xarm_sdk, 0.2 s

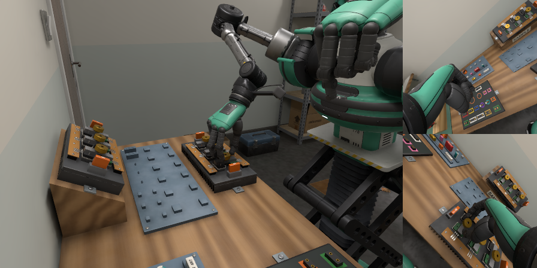R 428 -61 72, 0 -1 -100, 96 28 0, 29, tips 15 24 124, 23 68 125, 6 69 125, -10 40 58, -22 40 53. L 431 243 306, 0 0 -100, -100 1 0, 0, tips 21 -44 81, 17 -48 125, 6 -43 74, -10 -40 66, -22 -38 60. Base. Camera 736 500 387, -36 -85 -38, -92 39 0
right.set_servo_cartesian([428.1, -61.0, 72.1, 180.0, 0.8, 106.4])
right.set_gripper_position(258)
right.move_thumb(14.8, 24.4, 124.2)
right.move_index(23.5, 68.3, 125.3)
right.move_middle(6.1, 68.7, 124.8)
right.move_ring(-10.0, 40.4, 58.4)
right.move_little(-22.2, 40.4, 52.6)
left.set_servo_cartesian([431.0, 242.8, 305.6, -179.8, -0.1, -90.8])
left.set_gripper_position(0)
left.move_thumb(20.8, -43.7, 80.6)
left.move_index(17.2, -47.9, 124.6)
left.move_middle(6.1, -43.3, 74.1)
left.move_ring(-9.9, -40.0, 66.5)
left.move_little(-22.4, -38.4, 60.0)
base.move(0.0, 0.0, 0.0)

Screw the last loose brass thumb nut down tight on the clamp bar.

right.set_servo_cartesian([429.6, -61.5, 71.8, 179.9, 0.3, 128.4])
right.set_gripper_position(265)
right.move_thumb(14.6, 24.4, 124.3)
right.move_index(23.5, 69.0, 124.7)
right.move_middle(6.1, 69.3, 124.8)
right.move_ring(-10.1, 40.4, 62.1)
right.move_little(-21.4, 38.8, 57.3)
left.set_servo_cartesian([431.1, 242.8, 305.6, -179.8, 0.0, -90.8])
left.move_thumb(21.2, -43.8, 80.5)
left.move_index(17.0, -48.0, 124.7)
left.move_middle(6.1, -43.3, 74.0)
left.move_ring(-9.9, -40.0, 66.4)
left.move_little(-22.4, -38.4, 59.9)
base.move(-0.1, 0.0, 0.0)
